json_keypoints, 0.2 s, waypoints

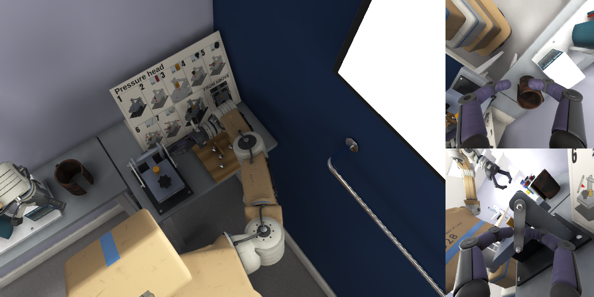R 450 -162 926, -17 98 0, 60 10 -79, 15, tips 0 -18 131, 0 14 131. L 402 215 1023, 0 -1 -100, 59 81 0, 27, tips 0 22 130, 0 -22 131. Base. Camera -76 -118 2080, 37 -17 -91, -42 -91 0
{"right": {"points": [471.1, -280.0, 926.8, 439.5, -163.7, 940.3, 460.8, -160.0, 912.5], "thumb": [0.0, -17.6, 130.7], "index": [0.0, 14.2, 131.1]}, "left": {"points": [401.7, 216.0, 1142.9, 415.9, 234.1, 1022.8, 388.4, 196.4, 1023.0], "thumb": [0.0, 21.6, 130.2], "index": [0.0, -21.7, 131.0]}, "base": [0.0, 0.0, 0.000]}

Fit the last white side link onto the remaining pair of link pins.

{"right": {"points": [475.8, -301.0, 933.9, 439.0, -185.3, 948.9, 468.6, -181.0, 911.2], "thumb": [0.0, -22.6, 130.7], "index": [0.0, 21.9, 131.2]}, "left": {"points": [401.7, 215.9, 1142.9, 415.8, 234.1, 1022.9, 388.4, 196.6, 1023.0], "thumb": [0.0, 21.1, 130.2], "index": [0.0, -21.1, 130.9]}, "base": [0.0, -0.1, 0.000]}
